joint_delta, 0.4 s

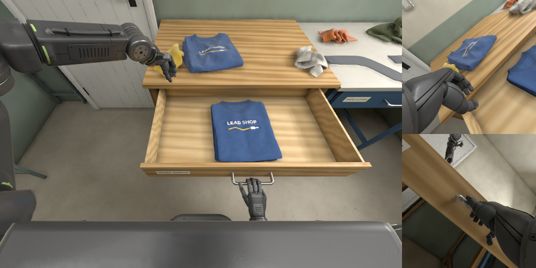R joints -25 43 -55 104 -105 -70 128, 280 -185 2, 81 0 -59, 59 -1 81, 0, tips 53 81 66, 19 71 89, 4 71 93, -12 71 91, -19 26 64. L joints 107 33 -120 85 87 -36 48, 636 113 249, -4 -17 -98, -97 23 0, 20, tips 12 -23 104, 17 -56 105, 3 -56 105, -10 -56 102, -23 -57 92. Torso joints 663. Base. Head 0 57. Camera 124 -1 639, 54 0 -84, 0 -100 0

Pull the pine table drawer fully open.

R480490510491472492510500t501499501i500497499r501497499l500500500 L501501500502499500501500t500500500i500499500m500500500r500501500l500500500 B500500500
